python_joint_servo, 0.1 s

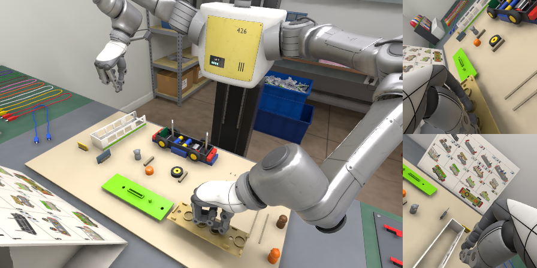R joints 109 90 -103 136 -112 61 -104, 472 -263 185, 0 0 -100, 100 0 0, 0, tips 17 40 134, 20 53 135, 7 47 73, -11 45 65. L joints 86 59 -110 75 -24 43 80, 697 211 70, 19 -1 -98, 2 100 0, 0, tips 18 -39 123, 19 -62 124, 7 -47 70, -11 -41 63. Torso joints 651. Base. Camera 943 293 505, -73 -35 -59, -47 88 6
right.servo_j([1.894, 1.570, -1.791, 2.368, -1.950, 1.059, -1.817])
right.gripper.move(0.000)
right.move_thumb(0.017, 0.040, 0.134)
right.move_index(0.020, 0.053, 0.135)
right.move_middle(0.007, 0.047, 0.073)
right.move_ring(-0.011, 0.045, 0.065)
left.servo_j([1.500, 1.033, -1.917, 1.304, -0.419, 0.749, 1.393])
left.gripper.move(0.000)
left.move_thumb(0.018, -0.039, 0.123)
left.move_index(0.019, -0.062, 0.124)
left.move_middle(0.007, -0.047, 0.070)
left.move_ring(-0.011, -0.041, 0.063)
torso.move(0.651)
base.move(0.000, 0.000, 0.000)

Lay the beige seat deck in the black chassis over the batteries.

right.servo_j([1.894, 1.569, -1.792, 2.366, -1.950, 1.058, -1.818])
right.move_thumb(0.018, 0.043, 0.133)
right.move_index(0.020, 0.055, 0.135)
right.move_ring(-0.011, 0.044, 0.065)
left.servo_j([1.545, 1.012, -1.880, 1.280, -0.442, 0.985, 1.229])
left.move_thumb(0.019, -0.047, 0.119)
left.move_index(0.020, -0.055, 0.121)
left.move_middle(0.007, -0.047, 0.071)
left.move_ring(-0.011, -0.041, 0.064)
